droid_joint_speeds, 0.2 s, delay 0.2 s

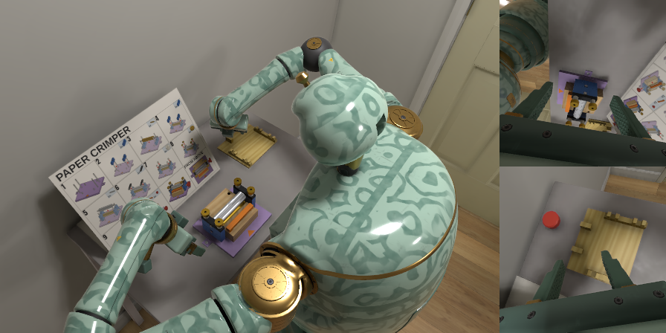R joints 106 27 -113 99 103 -108 -10, 548 -205 105, 28 -43 -86, -86 -51 -3, 57. L joints 100 70 -92 137 122 -82 -2, 355 196 164, 0 -37 -93, 100 0 0, 90. Torso joints 284. Base. Camera -38 448 996, 39 -50 -78, -78 -62 1

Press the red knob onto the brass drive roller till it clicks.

[-0.25, -0.03, 0.05, -0.69, -0.79, 0.50, -0.99, 0.48, 0.00, 0.00, 0.00, 0.00, 0.00, 0.00, 0.00, 0.18, 0.000, 0.000, 0.000, 0.00]
